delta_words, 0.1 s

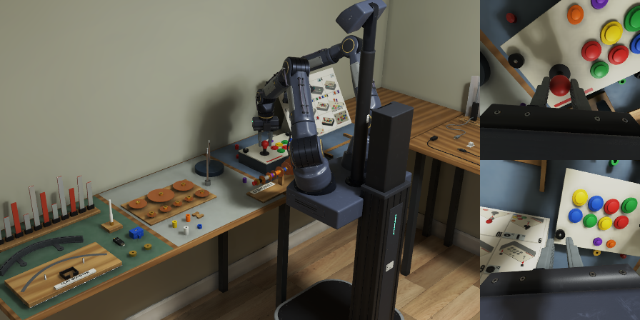R 252 1200 2953, 0 100 0, -53 0 -85, 19. L 117 1261 2766, 0 100 0, 99 0 12, 33. Base. Camera 1372, 0 44 90, 100 0 0

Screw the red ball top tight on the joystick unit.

R right 0 L right 0 cw 11 close 4 B500500500
